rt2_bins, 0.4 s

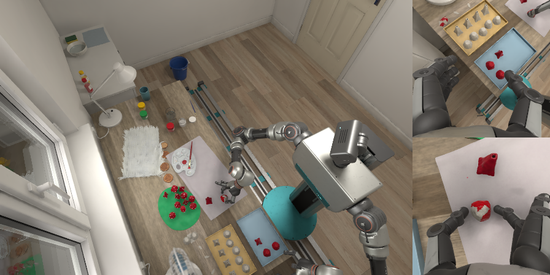R 511 -216 29, 50 -5 -87, -11 -99 0, 47, tips 0 -33 145, 23 98 133, 0 31 146, -23 98 133. L 459 245 192, 40 -47 -79, -72 -69 5, 89, tips 0 54 145, 23 -52 147, 0 -52 147, -23 -52 147. Base. Camera 829 156 1523, -24 -46 -86, -89 46 0

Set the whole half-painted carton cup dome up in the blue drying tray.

0 128 128 120 128 128 128 160 128 128 128 128 128 128 128 128 128 128 128 128 128 128 128 128 128 128 75 128 128 128 128 128 128 128 128 128 128 128 128 128 128 128
